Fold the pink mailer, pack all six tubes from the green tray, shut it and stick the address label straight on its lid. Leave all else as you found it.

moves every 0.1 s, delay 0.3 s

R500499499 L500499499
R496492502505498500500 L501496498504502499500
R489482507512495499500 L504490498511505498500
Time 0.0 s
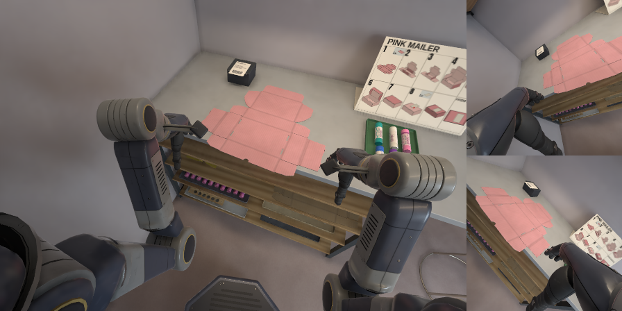C554 R567620316500600500512500599096t515488623i521606624m504606625r487607622l472604602e561634251 L468612335500600500488500401096t515512623i521394624m504394625r487393622l472396602e466628276 E507553

R485476510515493499500 L505487497516507497500
R484474510516492499500 L505486496517508496500
R484474511517492500500 L506486497516507496500
R485475511517493500500 L506487498516507496500
R489482508512495500500 L504491498512506497500
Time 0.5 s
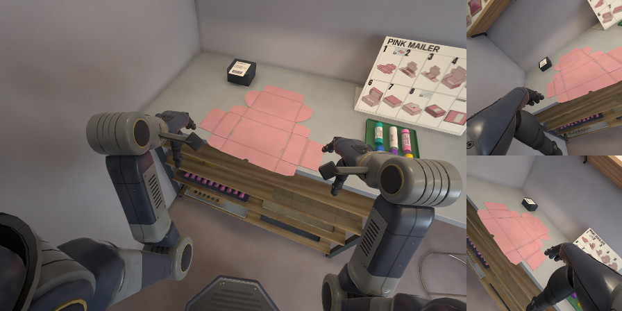C554 R562612320500599517504483598096t515488623i521606624m504606625r487607622l472604602e561634251 L470607336504598517480518404096t515512623i521394624m504394625r487393622l472396602e465630272 E507553

R495492503506498500500
L500499499
R500500499500500500500
hold
hold
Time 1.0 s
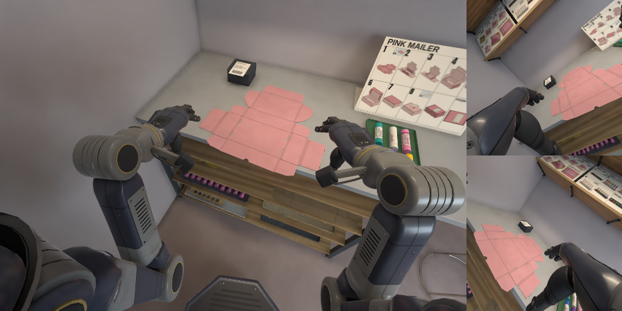C554 R557602326498593538496462593096t515488623i521606624m504606625r487607622l472604602e561634250 L472602336511593536472537411096t515512623i521394624m504394625r487393622l472396602e461634263 E507553

hold
hold
R500499498 L499499498
hold
R500500498
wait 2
B501501499
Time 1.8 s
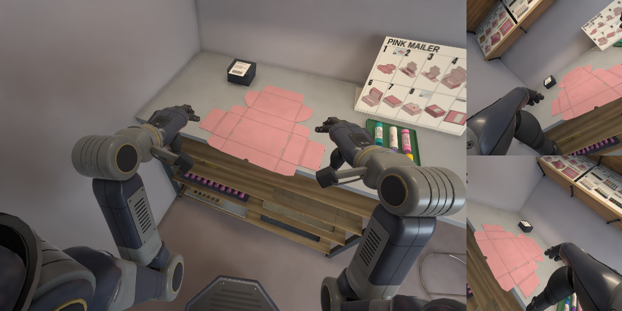C554 R557602325498593537495463593096t515488623i521606624m504606625r487607622l472604602e560634250 L472602335511593536473537411096t515512623i521394624m504394625r487393622l472396602e460634263 E507553

B506506492
B516516481
L498501502 B527526469
B535533460
B540537454
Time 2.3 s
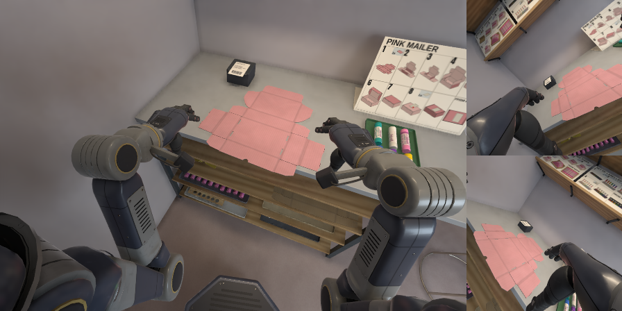C554 R556602325498593538496462593096t515488623i521606624m504606625r487607622l472604602e560634250 L472602336511593536473537411096t515512623i521394624m504394625r487393622l472396602e460634264 E507553

R499500502 B542538452
B540537454
B535532459
B527525468
B516515480
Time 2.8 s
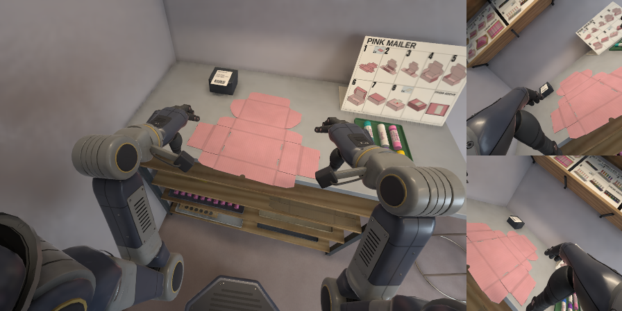C554 R557602325498593537495463593096t515488623i521606624m504606625r487607622l472604602e561634249 L472603336511593535473537411096t515512623i521394624m504394625r487393622l472396602e461634262 E507553

B506506493
hold
hold
hold
hold
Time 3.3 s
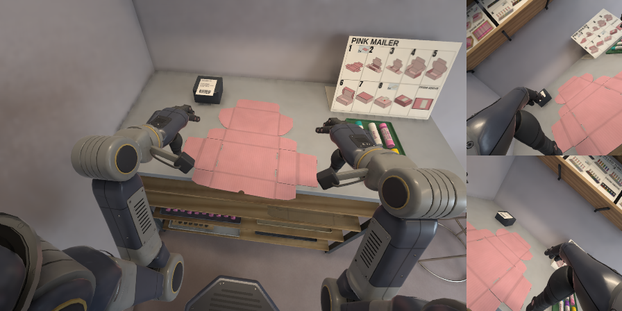C554 R557602324498593537495463593096t515488623i521606624m504606625r487607622l472604602e561634248 L472603335511593535473537411096t515512623i521394624m504394625r487393622l472396602e462633261 E507553

hold
hold
hold
hold
hold
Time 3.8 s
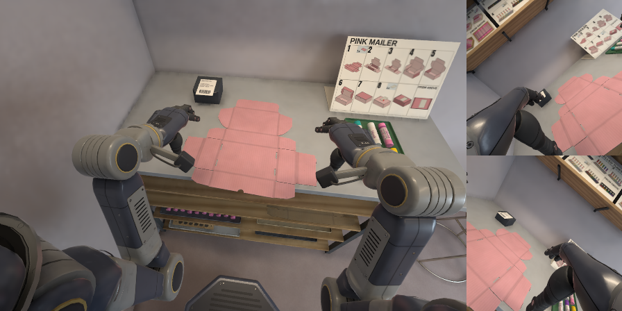C554 R557603325498593537495463593096t515488623i521606624m504606625r487607622l472604602e561634249 L472603336511593535473537411096t515512623i521394624m504394625r487393622l472396602e461634262 E507553

hold
R499505500e500505500 L499505500e500505500
R500512499e500513500 L500513499e500513500
R500519499e500519499 L500520499e499519499
R500524499e498522494 L500524499e497522494
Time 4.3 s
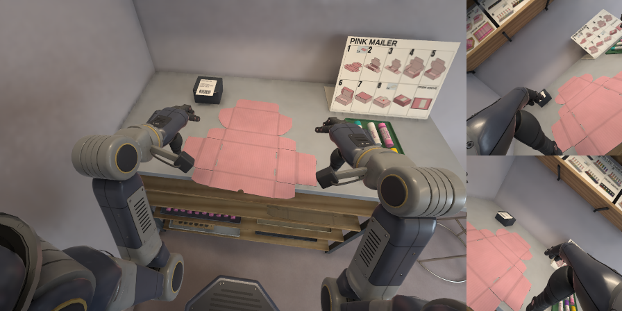C554 R557602325498593537496463593096t515488623i521606624m504606625r487607622l472604602e560634250 L472602336511593536473537411096t515512623i521394624m504394625r487393622l472396602e460634263 E507553

R500524499e498522494 L500523499e498522495
R499521499e500521498 L500521498e500521498
R499520499e500520499 L499520499e500520499
R500519499e500520501 L499519499e500519501
R500518499e500520502 L500518499e501520502
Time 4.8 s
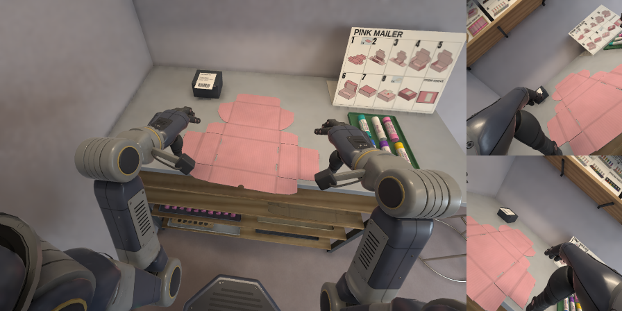C554 R557604325498593537495463593096t515488623i521606624m504606625r487607622l472604602e560635247 L472604336511593535473537411096t515512623i521394624m504394625r487393622l472396602e459634260 E507553

R500515499e502519507 L500515499e503519507
R500508499e503513510 L500508499e504513510
Re502505506 L500502499e503505506
hold
hold
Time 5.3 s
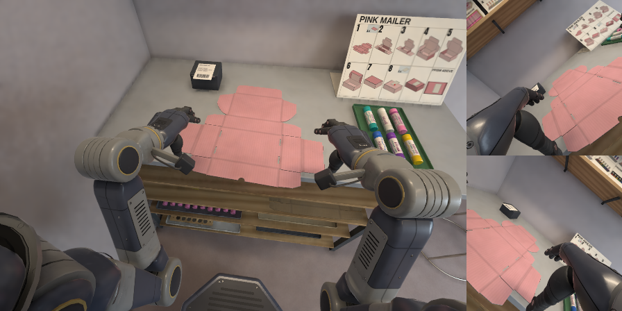C554 R557603325498593537496463593096t515488623i521606624m504606625r487607622l472604602e560634248 L472603336511593536473537411096t515512623i521394624m504394625r487393622l472396602e460634261 E507553

hold
hold
E494491
R500500499 E482473
E471456
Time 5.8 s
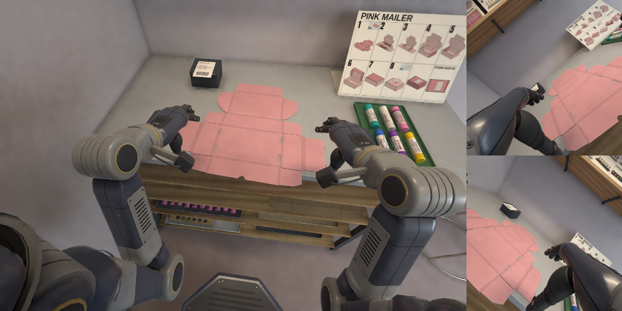C554 R557602325498593537496463593096t515488623i521606624m504606625r487607622l472604602e560634250 L472602336511593536473537411096t515512623i521394624m504394625r487393622l472396602e461634263 E507553

E471455
hold
hold
hold
hold
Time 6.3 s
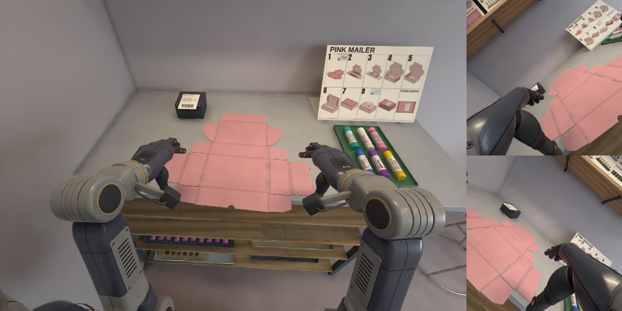C546 R547606329495593537487463592096t515488623i521606624m504606625r487607622l472604602e558637254 L462606331507593536481537409096t515512623i521394624m504394625r487393622l472396602e458637257 E502545

hold
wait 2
R502508514495501498500 L495508517495501502500
R505516529490502496500 L490516535490501504500
R506519535488502496500 L488519542489501505500
R506519535489502496500 L488519541489501506500
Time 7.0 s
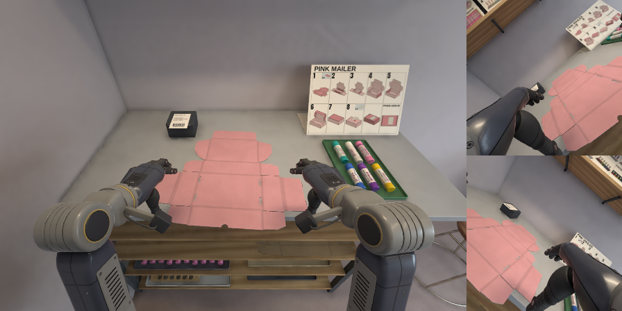C543 R544607329493593537484463591096t515488623i521606624m504606625r487607622l472604602e557638255 L459607329506593537484537409096t515512623i521394624m504394625r487393622l472396602e457638255 E500542

R506518532489502495500 L488518539489501506500
R506517531489502495500 L488517538490501505500
R506518533489502496500 L488518539490501505500
R506519534489502496500 L488519540490501506500
R506519534489502495500 L488519541490501506500
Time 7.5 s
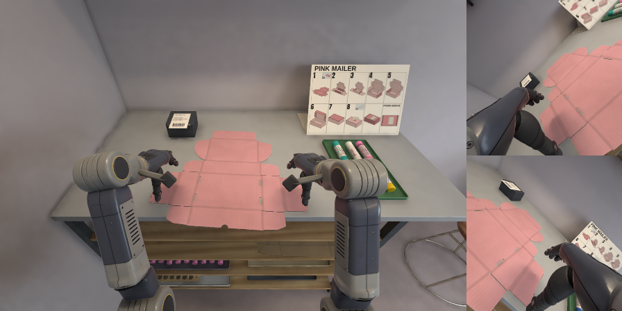C543 R547617346502599516485485598096t515488623i521606624m504606625r487607622l472604602e559633270 L452617349498599516480515403096t515512623i521394624m504394625r487393622l472396602e458631273 E500542

R505517531490502496500 L489517537490501505500
R503510518495501498500 L493510522494501503500
R501502504
hold
hold
